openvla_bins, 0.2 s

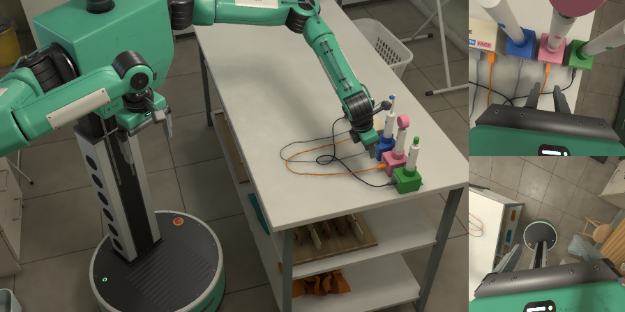R -202 -26 1307, 6 73 68, -69 52 -50, 110. L 438 -17 1783, 35 63 70, 25 65 -71, 28. Base. Camera 1345, -6 -73 -68

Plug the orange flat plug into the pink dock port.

128 128 128 128 128 128 255 108 117 111 128 128 128 64 128 128 128
